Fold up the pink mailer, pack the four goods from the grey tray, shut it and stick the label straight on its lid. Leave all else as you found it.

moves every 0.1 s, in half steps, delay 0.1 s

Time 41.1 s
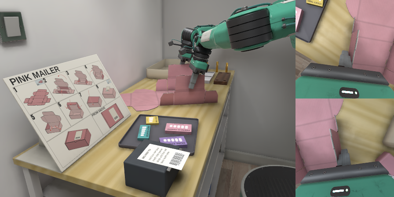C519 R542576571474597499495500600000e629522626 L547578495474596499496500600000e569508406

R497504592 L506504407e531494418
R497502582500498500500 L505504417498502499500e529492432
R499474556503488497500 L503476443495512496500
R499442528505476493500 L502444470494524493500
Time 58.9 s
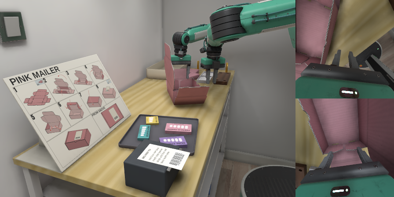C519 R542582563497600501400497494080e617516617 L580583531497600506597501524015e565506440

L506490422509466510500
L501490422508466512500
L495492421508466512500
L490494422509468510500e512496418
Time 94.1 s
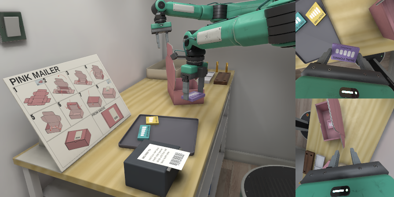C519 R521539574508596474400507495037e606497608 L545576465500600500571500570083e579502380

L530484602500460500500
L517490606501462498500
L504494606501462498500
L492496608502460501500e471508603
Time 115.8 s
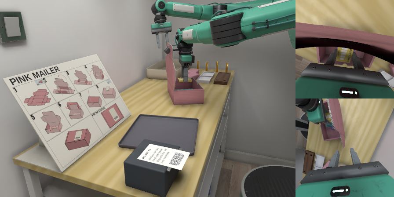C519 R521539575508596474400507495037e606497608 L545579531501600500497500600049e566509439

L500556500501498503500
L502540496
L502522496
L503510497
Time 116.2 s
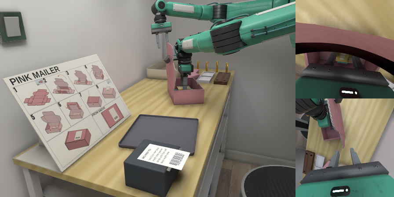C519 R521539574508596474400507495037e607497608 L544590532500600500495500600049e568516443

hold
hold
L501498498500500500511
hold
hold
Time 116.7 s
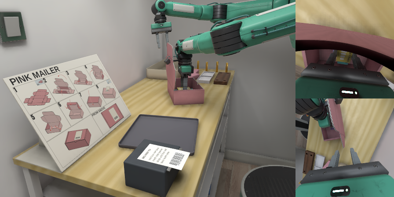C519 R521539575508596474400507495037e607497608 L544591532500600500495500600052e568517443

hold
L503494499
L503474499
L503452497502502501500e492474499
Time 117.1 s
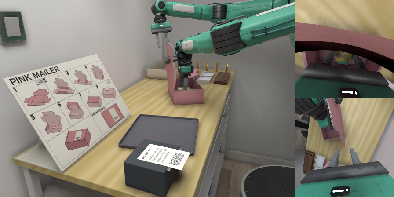C519 R521539574508596474400507495037e607497608 L545590532500600500495500600060e568517443

L509438500505514504500e490466487
L513436499509526510500e490466472
L516440494511532514500
L513444484512532512500
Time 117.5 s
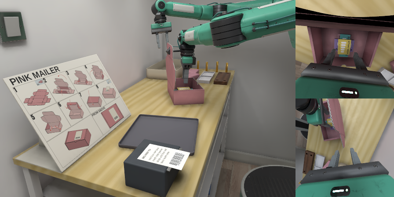C519 R521539575508596474400507495037e607497608 L546578532495600505508496600060e566510439

L509450474512532512500
L506456466512532512500
L504460456512532512500
L502460451512532512500
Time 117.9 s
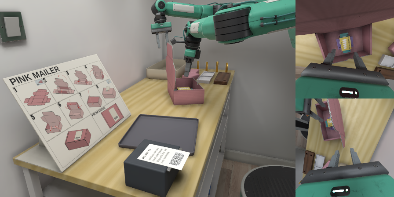C519 R521539574508596474400507495037e606497608 L547568526489598516532488594060e565505427

L503460449512532512500
L502460451511532514500e512482422
L502462451511532514500e516482424
L502462451512532512500
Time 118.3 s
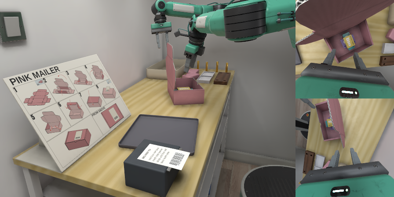C519 R521539574508596474400507495037e606497608 L547559516484595528555485582060e567502410

L504462451512532512500
L504460451512532512500
L501464452512532512500
L494470454512532512500
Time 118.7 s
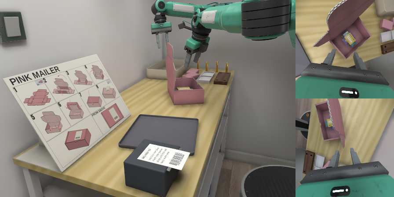C519 R521539574508596474400507495037e606497608 L547551505484590541574484565060e572500393

L487478455511532514500
L481486459511532514500
L472496464512534512500
L464506467512534512500
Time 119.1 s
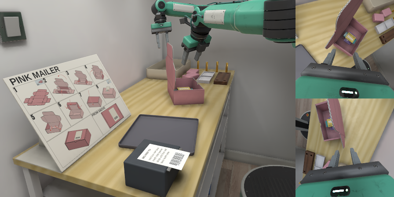C519 R521539574508596474400507495037e606497608 L544548496487584552589487544060e579500380

R504504500499500502500 L457512468511532514500
R508510497500500504500 L454514471513532515500e513518486
R511516496500500504500 L454516471511532514500
R512516497500500504500 L457512473512530512500
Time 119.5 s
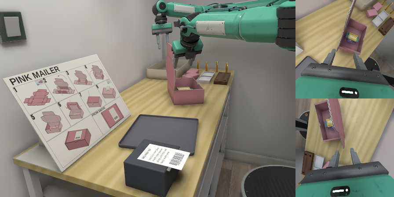C519 R521541574506597475400505495037e607498609 L534551489493578562598492520060e583503374

R510514498 L470510478509522510500
R507510499498500504500 L482506486506514507500
L492502494
hold
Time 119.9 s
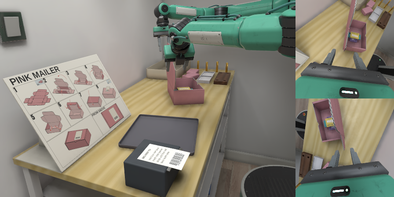C519 R522544573503597474400502495037e609501612 L528553485499574567600497505060e585507373

L502498501499500502500
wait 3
R503498499
hold
hold
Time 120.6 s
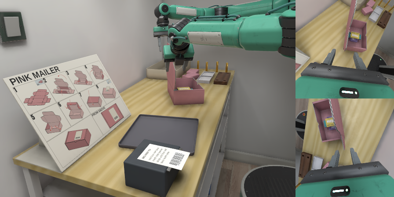C519 R522544573503597474400502495037e609501612 L528553485498574567600498505060e585508373

hold
R502516494 L504512515500500500476
R502536490 L505526528
R503546488501500498500 L505534535501498498500
R503544488 L501534533
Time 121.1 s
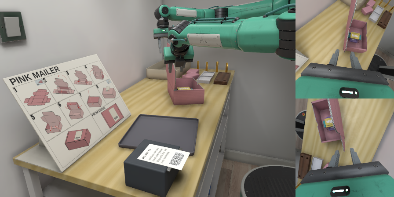C519 R522547572503597474400502495037e609503611 L528556488498574567600498505036e584509375

R505538489 L502528529
R506532492 L502522520
R504516495 L503512512
hold
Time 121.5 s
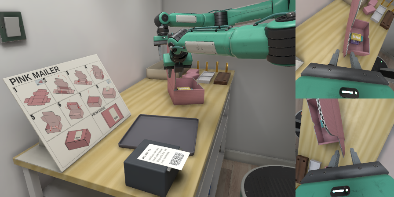C519 R522556570504597474400503495037e609507610 L528563494498574567600497506036e582513380

hold
hold
R504498502500500500464 L502496501499500502464
hold
L502498501
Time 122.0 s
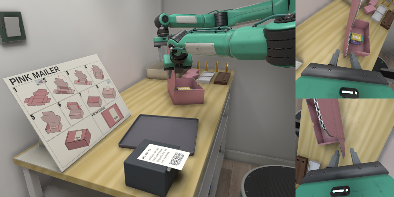C519 R523557569504597474400503495037e609508610 L528563494498574567600497506032e581513380

R503498499
hold
hold
R504498500500508500500 L506498501500492500500e497492501
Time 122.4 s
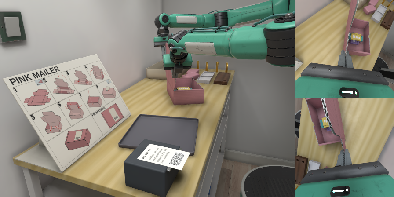C519 R523557570504597474400503495002e609508610 L528563494498574567600497506002e581513380

R511500500500522500500 L513498501498478499500
R515500500500534500500 L516498503498468499500
R516500498500536500500e515502520 L518500503498464499500
R514500497500536500500 L515500505498464499500
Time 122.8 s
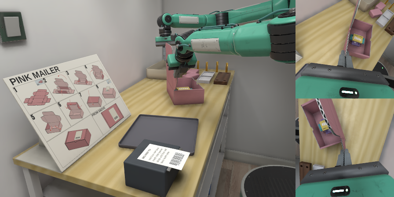C519 R524557569499597475401502513002e612508613 L530563494487574565597497523002e582510378

R514500497501538498500 L514500504498464499500
R514500497501538498500 L515500506498464499500
R512500497501538498500 L515500506498464499500
R512500497500538500500 L514500508498464499500
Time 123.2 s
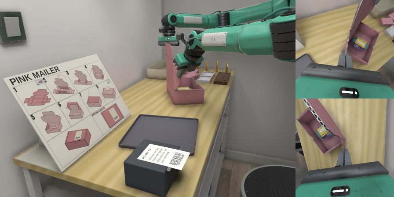C519 R527557569493597476408502538002e616509618 L533563495470575559588498548002e583510376

R513500495502538501500 L511500509498464499500
R513500495501538498500 L511502509499464497500e488518528
R513500495501538498500 L513502510499462497500e486520533
R511500494501536498500 L510502511499462497500e484522537
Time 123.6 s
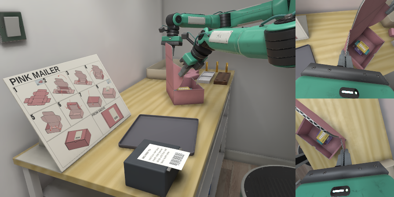C519 R529556567486597480421502562002e618510620 L535563497455575548572498569002e582513379

R511500494503536499500 L510502511499464497500
R509500493503538499500e500498500 L509502510499464497500
R509500493501538498500e498496499 L508502512498464499500
R509500495501538498500 L508502512499464497500
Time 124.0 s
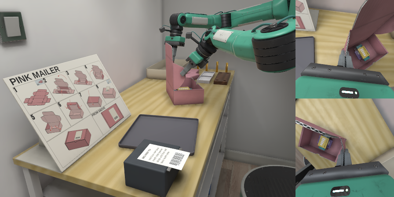C519 R531556565481597484440501580002e620510622 L537562500444575534551499586002e579518387

R507500494503538499500 L508502512499464497500
R508500492503538499500 L506502511499462497500
R506500492503538499500 L504502511499462497500
R506500492503538499500 L503502512499464497500
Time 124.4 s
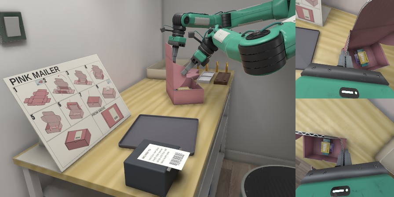C519 R533556563478597490464501593002e619510622 L538562503437576518526499597002e575522398

R504500491503538499500 L502502512499464497500
R503500493503538499500 L502502512500462500500e489512561
R501500492503538499500 L502502512500462500500e491510561
R509504495501532507500 L506506507499470506500
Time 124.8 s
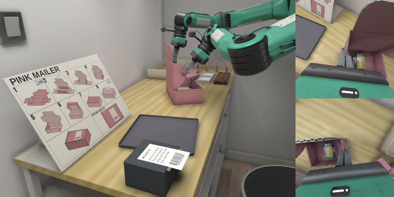C519 R533556560476597497489500599002e618510620 L539562506435576500500500600002e573526411

R519510502500518520500 L514512502500484520500
R528514506498506530500 L520516498500494530500
R530516506499502532500 L523520497499498532500
R525518507499502532500e548522536 L521520496499498532500e506516511
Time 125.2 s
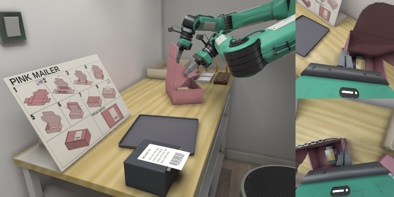C519 R537558559460592499499501600002e623513624 L542564507423563493491499600002e573529418

R524520506498502534500e549524532 L519522495499496532500e504516515
R524522506498502534500e549530528 L518524495501496533500e508520517
R522522505498504534500e550536521 L518524495500498535500
R520524504498504534500e547538516 L515524496500498535500
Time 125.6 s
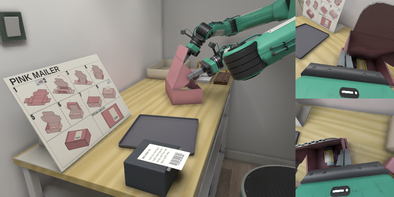C519 R542563560438578497498502600002e634519631 L546568507409542492491499600002e574532421

R517524505498502534500 L515526496500496535500
R514520504499502528500 L511520494501498527500
R507510503 L507510494501498513500
L502504494503498503500
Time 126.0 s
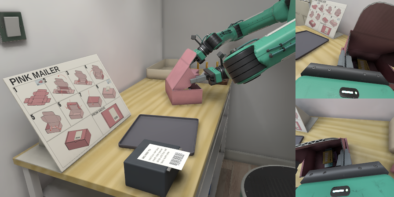C519 R546567560423563496498503600002e644527634 L548573507403521492491498600002e575536425

hold
R500498504500502500500
hold
hold
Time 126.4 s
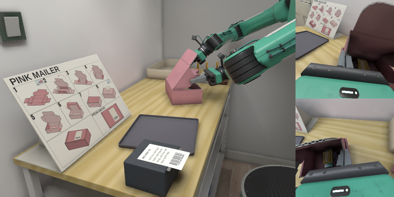C519 R546567560422563496498503600002e644527634 L548573507402520492491498600002e576537426

R501498498500500500500
hold
hold
hold
R501498498500500500500
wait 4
R501498498500500500540
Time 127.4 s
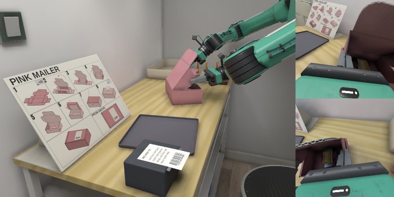C519 R546567559422563496497503600002e644527634 L548573507402520491491498600002e576537426

R501498498500500500540
R501498498500500500540
R501498498498500499537
hold
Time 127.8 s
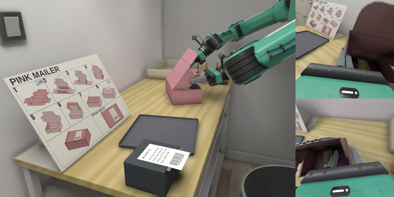C519 R546567559422563496497503600054e644527634 L548573507402520491490497599002e576537426

R503498499
R512488503500504500500
R526468509
R525458522505496498500
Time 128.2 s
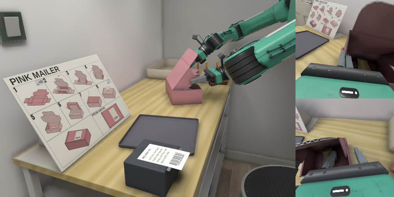C519 R547566560422563497499503600062e645527635 L548573507402520491490497599002e576537426

R512462538513484495500
R497470551517474490500
R489476556520468489500
R486474553520468489500
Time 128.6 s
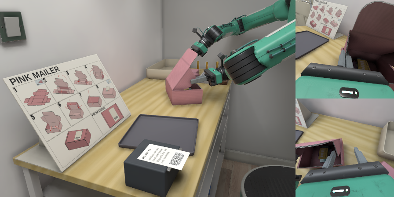C519 R549558569426567493486494599062e650518641 L548573507402520491490497599002e576537426

R485470544522468490500
R482462531522468490500e492444509
R478454516522468490500
R474446504522468490500
